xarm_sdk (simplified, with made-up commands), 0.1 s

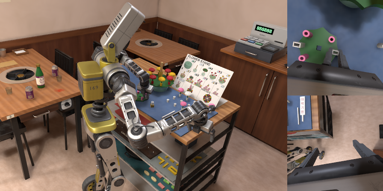R 363 -486 219, 37 21 -91, 49 -87 0, 110. L 388 199 32, 26 23 -94, 65 -76 0, 18. Base. Camera -341 -1259 1000, 38 78 -51, 92 -40 7
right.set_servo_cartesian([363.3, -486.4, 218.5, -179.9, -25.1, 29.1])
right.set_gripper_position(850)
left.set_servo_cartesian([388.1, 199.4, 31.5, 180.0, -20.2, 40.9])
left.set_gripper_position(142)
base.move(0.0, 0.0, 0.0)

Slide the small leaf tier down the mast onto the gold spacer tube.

left.set_servo_cartesian([388.0, 199.4, 39.6, 180.0, -20.2, 40.9])
left.set_gripper_position(77)
